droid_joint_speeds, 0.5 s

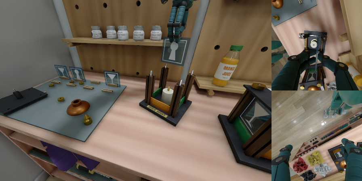R joints 112 108 -75 133 121 -97 -39, 270 -326 386, 0 0 -100, 0 100 0, 126, tips 0 -75 146, 12 74 147, -12 74 147. L joints 97 54 -76 65 -80 96 37, 567 250 287, -6 0 -100, 100 7 -6, 0, tips 0 9 145, 12 -7 147, -12 -7 146. Torso joints 481. Base. Head 45 32. Camera 172 63 317, 60 60 -53, 71 -71 0

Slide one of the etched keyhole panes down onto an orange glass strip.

[0.00, 0.00, 0.00, 0.00, 0.00, 0.00, 0.00, 0.00, 0.000, 0.000, 0.000, 0.000, 0.000, 0.000, 0.000, 0.000, 0.000, 0.00, -0.27, -0.03, -0.37, -0.05, -0.04, -0.18, 1.00, 0.000, 0.000, 0.000, 0.000, 0.000, 0.000, 0.000, 0.000, 0.000, 0.000, 0.000, 0.000, 0.000, 0.00, 0.00]
